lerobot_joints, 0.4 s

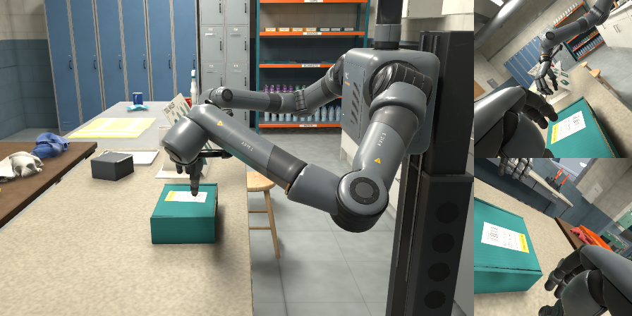R joints 24 57 -23 107 80 -54 -22, 602 -208 922, 13 16 -98, 61 77 21, 20, tips 17 28 124, 25 65 125, 6 65 124, -14 66 121. L joints 24 46 -10 106 100 -76 -47, 540 148 969, 3 -37 -93, -15 92 -37, 63, tips 17 -7 124, 27 -86 125, 6 -86 125, -16 -86 121. Torso joints 649. Base. Camera 413 1154 1325, 2 -96 -29, -100 -2 0
{"right_j1.pos": 23.9, "right_j2.pos": 57.2, "right_j3.pos": -22.9, "right_j4.pos": 106.7, "right_j5.pos": 79.5, "right_j6.pos": -54.1, "right_j7.pos": -21.7, "right_grip.pos": 21, "right_thumb_x.pos": 16.8, "right_thumb_y.pos": 28.3, "right_thumb_z.pos": 123.9, "right_index_x.pos": 25.2, "right_index_y.pos": 65.2, "right_index_z.pos": 124.6, "right_middle_x.pos": 5.6, "right_middle_y.pos": 65.0, "right_middle_z.pos": 124.4, "right_ring_x.pos": -14.2, "right_ring_y.pos": 65.6, "right_ring_z.pos": 120.9, "left_j1.pos": 23.8, "left_j2.pos": 46.4, "left_j3.pos": -10.5, "left_j4.pos": 106.4, "left_j5.pos": 100.5, "left_j6.pos": -75.9, "left_j7.pos": -47.3, "left_grip.pos": 65, "left_thumb_x.pos": 16.8, "left_thumb_y.pos": -7.0, "left_thumb_z.pos": 123.6, "left_index_x.pos": 27.1, "left_index_y.pos": -85.7, "left_index_z.pos": 124.5, "left_middle_x.pos": 5.6, "left_middle_y.pos": -86.4, "left_middle_z.pos": 124.7, "left_ring_x.pos": -16.1, "left_ring_y.pos": -85.7, "left_ring_z.pos": 121.3, "t1.pos": 648.7, "forward.pos": 0.0, "left.pos": 0.0, "turn_left.pos": 0.0}

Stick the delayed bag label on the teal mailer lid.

{"done": true}
